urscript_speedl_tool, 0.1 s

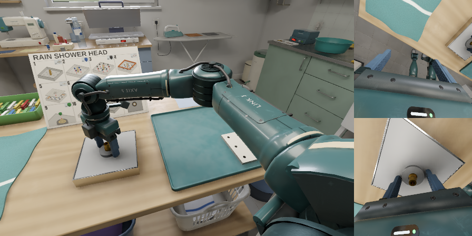R -224 393 378, -2 100 -1, 84 1 -55, 65. L -457 189 146, 0 100 0, 82 0 57, 110. Base. Head -35 36. Camera 442, 0 59 81, 100 0 0

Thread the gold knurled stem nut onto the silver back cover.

speedl(in_tool([0.000, 0.000, -0.060, 0.00, 0.00, 0.00]), a=5) # right
rq_move(104) # right
speedl(in_tool([0.000, 0.000, 0.000, 0.00, 0.00, 0.00]), a=5) # left
rq_move(0) # left
set_base([0.000, 0.000, 0.00])
set_head([0.00, 0.00])
